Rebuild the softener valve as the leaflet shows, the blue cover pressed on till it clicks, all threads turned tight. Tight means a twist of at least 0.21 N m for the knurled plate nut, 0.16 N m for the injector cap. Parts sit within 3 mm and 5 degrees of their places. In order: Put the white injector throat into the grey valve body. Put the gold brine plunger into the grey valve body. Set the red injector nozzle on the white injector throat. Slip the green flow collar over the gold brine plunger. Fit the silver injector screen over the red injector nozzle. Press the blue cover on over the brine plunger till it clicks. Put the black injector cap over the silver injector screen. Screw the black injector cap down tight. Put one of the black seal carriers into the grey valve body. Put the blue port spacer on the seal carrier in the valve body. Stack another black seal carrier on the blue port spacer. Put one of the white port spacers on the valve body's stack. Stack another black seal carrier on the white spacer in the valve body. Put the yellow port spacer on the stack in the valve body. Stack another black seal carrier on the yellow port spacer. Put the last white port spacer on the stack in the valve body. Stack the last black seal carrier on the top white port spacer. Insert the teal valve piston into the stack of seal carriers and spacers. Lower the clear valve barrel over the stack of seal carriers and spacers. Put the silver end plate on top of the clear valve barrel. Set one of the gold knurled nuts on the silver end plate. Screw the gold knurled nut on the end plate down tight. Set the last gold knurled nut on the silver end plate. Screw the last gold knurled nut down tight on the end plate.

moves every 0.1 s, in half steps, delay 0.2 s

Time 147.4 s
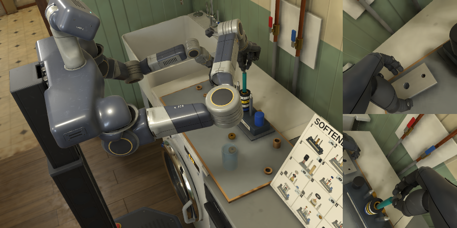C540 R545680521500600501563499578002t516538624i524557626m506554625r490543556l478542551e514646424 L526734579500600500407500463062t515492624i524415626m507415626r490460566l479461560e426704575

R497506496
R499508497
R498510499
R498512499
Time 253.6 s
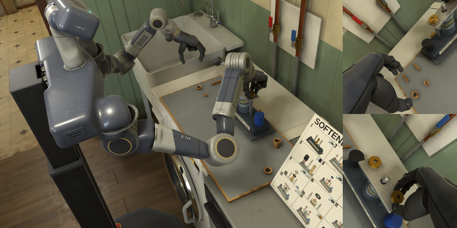C540 R549704509500600499572501569021t514530624i524567625m506566625r490540564l479539558e509687423 L497694569500600500401500489060t515491624i524416625m507415626r490460566l479460559e416695584

R499498502500610500500e499472585
R500498500500610500500t501506498i500497499m500498499r500500499l500500499
R500498500498610499500t501501500i500501500m500501500r500500502l500500501
R500496500498570499500t501499500i500502500m500502500r500500502
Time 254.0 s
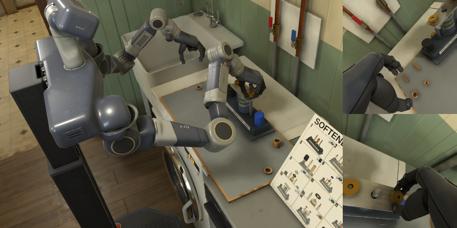C540 R549704509499600501600501496021t514529624i524566625m506565625r490540561l480539555e509684436 L497694569500600500401500489060t515491624i524416625m507415626r490460566l479460559e416695584

R499498497499484497500t501499500i500504500m500503500e505500487
R500498496499418497500t501498500i500504500m500503500l500500501
R500498491500396500500i500501500
R499498493500392500500m500501500e509524412
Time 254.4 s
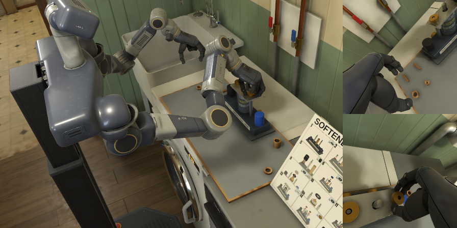C540 R549704510500600500597500476026t514527625i524569625m506568625r491540563l479539556e507681446 L497694569500600500401500489060t515491624i524416625m507415626r490460566l479460559e416695584

R497500496500392500500
R498500499500392500500
R500498500502394501500t501499500r500500501l500500501
R501498498502396501500t501505500i500496500m501496500r500500503l500500503
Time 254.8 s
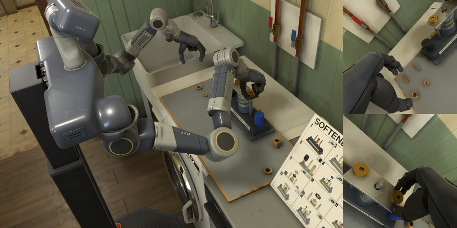C540 R549704509500600499585500553028t514526624i524569625m506569625r491540563l479539557e510686428 L497694569500600500401500489060t515491624i524416625m507415626r490460566l479460559e416695584

R500498496502398501500e508480497
R499496497503422499500i500496500m500495500
R498496499503498499500t500502500i500499500m500499500
R496498498500570500500t500505498i499496499m500498499r500500499l500500499
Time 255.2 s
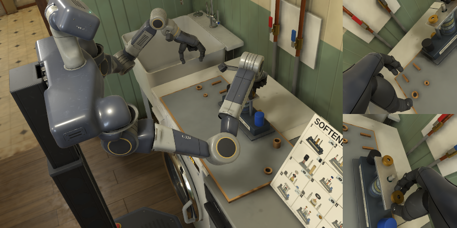C540 R550704509500600500526500597023t515529625i524568626m507567625r491540566l479539559e510685422 L497694569500600500401500489060t515491624i524416625m507415626r490460566l479460559e416695584

R495498497500600500500t501511497i499495499m500497498r500500497l500500497
R496498498500604500500t503511497m500495498l501500497
R497498501500606500500t503511497i499493498m500494498r500500497e503488542
R499498502500608500500r500500497l501501498
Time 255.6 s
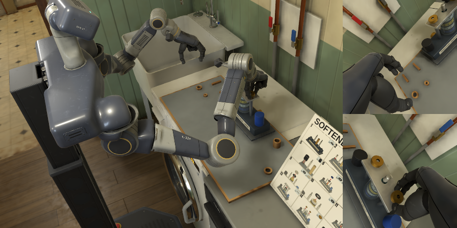C540 R549704509500600500567500574021t513530624i524567626m506566625r491540564l479539558e509687422 L497694569500600500401500489060t515491624i524416625m507415626r490460566l479460559e416695584

R499498502499610497500l500500498
R500498500499610497500t503508498i499496499m500497499e494470594
R500496500498610499500t501503500i500499500m500499500r500500501l500500501
R500496500498596499500t501500500i500501500m500501500
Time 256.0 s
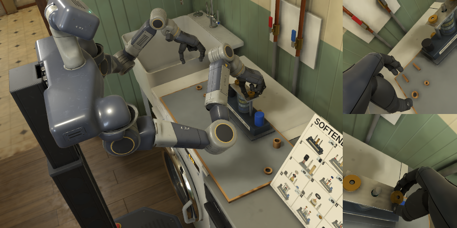C540 R549704509500600500600500504021t513529624i524566625m507565625r491540561l479540555e509684434 L497694569500600500401500489060t515491624i524416625m507415626r490460566l479460559e416695584

R500498500498520499500t500499500i500503500m500503500
R499498497501438498500t501498500i500504500m500504500l500500501e514516447
R499498493500400500500
R497498492500394500500i500501500
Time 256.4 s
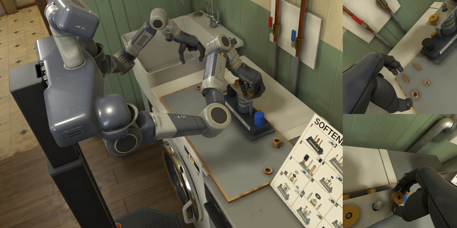C540 R549704510500600500595500469025t513527624i524568625m507568625r491540562l479540556e507679448 L497694569500600500401500489060t515491624i524416625m507415626r490460566l479460559e416695584

R498498495500392500500e505520417
R498500499500392500500
R500498500500394500500t501498500r500500502l500500501
R501498498502396501500t501504500i500497500m500497500r499500504l500499503
